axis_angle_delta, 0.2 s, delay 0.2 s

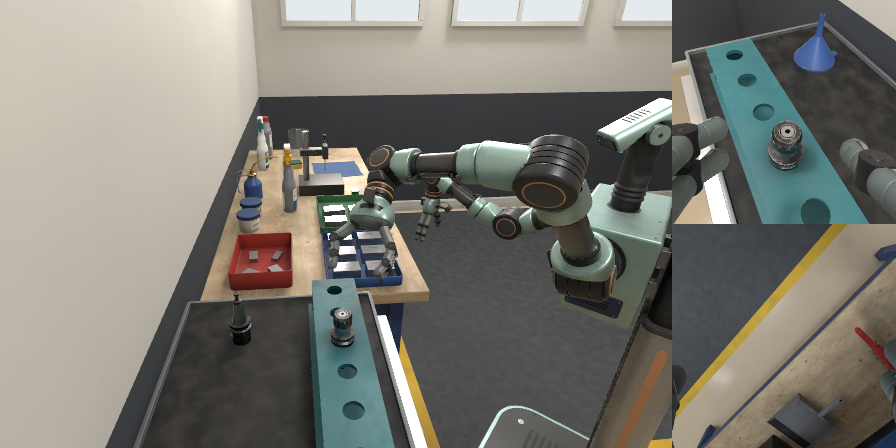R 657 -237 841, 0 0 -100, 0 100 0, 126, tips 0 -75 146, 12 74 147, -12 74 147. L 402 600 1181, -25 78 -57, 95 30 0, 74, tips 0 47 145, 12 -45 147, -12 -45 147. Camera 14 1132 1594, 57 -69 -44, -77 -64 0

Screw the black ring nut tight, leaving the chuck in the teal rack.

done
